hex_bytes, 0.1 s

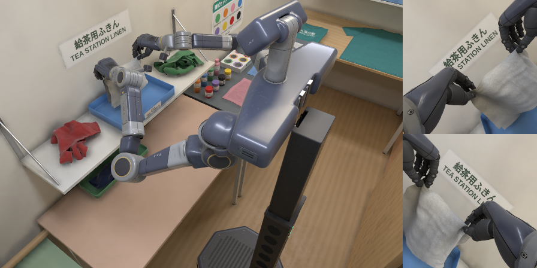R -273 732 1174, -53 82 23, -79 -57 22, 0, tips 16 39 125, 22 54 125, 3 52 126, -12 47 122, -28 49 109. L -370 732 1027, -41 82 40, 50 57 -65, 0, tips 16 -42 125, 24 -56 126, 4 -55 126, -13 -48 122, -28 -49 109. Base. Camera 1279, 0 72 69, 100 0 0

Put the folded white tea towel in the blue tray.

7D584E887800800800FFF8008008008008008008008008008008008008008008007D07AC888800800800FFF800800800800800800800800800800800800800800800800800800
